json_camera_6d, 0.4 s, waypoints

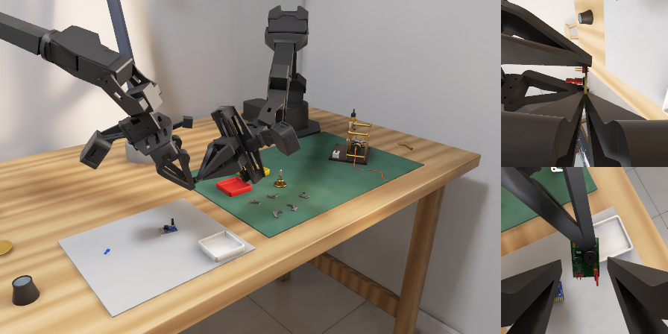R -108 22 694, 41 77 48, 31 38 -87, 36. L -77 15 699, -61 58 -53, 37 81 46, 0. Camera 420, 1 -92 -40
{"right": {"position": [-0.108, 0.022, 0.694], "rotation": [0.857, -0.508, 0.082, 0.310, 0.382, -0.871], "gripper": 0.036}, "left": {"position": [-0.077, 0.015, 0.699], "rotation": [-0.701, -0.086, 0.708, 0.368, 0.807, 0.462], "gripper": 0.000}}

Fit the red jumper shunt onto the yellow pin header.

{"right": {"position": [-0.108, 0.022, 0.694], "rotation": [0.851, -0.519, 0.083, 0.314, 0.376, -0.871], "gripper": 0.028}, "left": {"position": [-0.078, 0.014, 0.699], "rotation": [-0.695, -0.078, 0.715, 0.369, 0.814, 0.448], "gripper": 0.000}}
